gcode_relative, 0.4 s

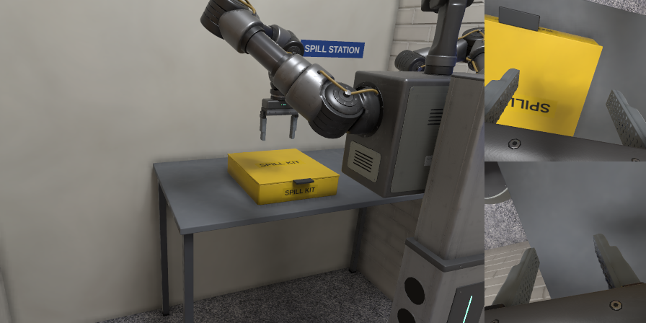R 433 -249 992, 0 0 -100, 100 4 0, 60. L 407 242 1035, -1 0 -100, -3 100 0, 95. Base. Camera -639 727 1340, 89 -31 -33, -31 -95 4

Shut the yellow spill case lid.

M2
